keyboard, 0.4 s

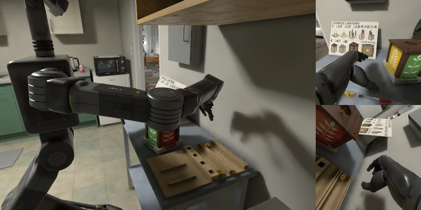R 234 353 789, 38 92 13, -29 -2 96, 25, tips 15 16 124, 15 70 125, 6 43 74, -10 40 65, -21 39 59. L -173 429 965, 64 71 -28, -63 29 -72, 96, tips 15 12 123, 21 -106 124, 4 -106 125, -13 -107 122, -28 -104 102. Base. Camera 540, -1 35 94, 100 2 0

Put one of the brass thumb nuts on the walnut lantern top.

R> d8 f86 s1 q3 l1 x7 thumb 0 3 0 index 0 -2 0 middle 0 0 -2 ring 1 0 0 little 1 0 0
